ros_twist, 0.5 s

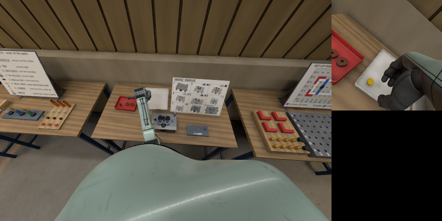R 706 -139 136, -2 0 -100, 88 -47 -2, 31, tips 19 31 148, 31 81 150, 8 81 150, -14 49 79. Base. Head -26 56. Camera 94 -31 889, 50 -25 -83, -44 -90 0

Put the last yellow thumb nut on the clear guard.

twist: {linear: {x: 0.112, y: -0.016, z: -0.121}, angular: {x: 0.01, y: 0.00, z: 0.44}}
gripper: {position: 0.031}
thumb: {thumb_x: 0.000, thumb_y: 0.000, thumb_z: 0.000}
index: {index_x: 0.000, index_y: 0.000, index_z: 0.000}
middle: {middle_x: 0.000, middle_y: 0.000, middle_z: 0.000}
ring: {ring_x: 0.000, ring_y: 0.000, ring_z: 0.000}
cmd_vel: {linear: {x: 0.000, y: 0.000}, angular: {z: 0.000}}
head: {pan: 0.00, tilt: 0.00}
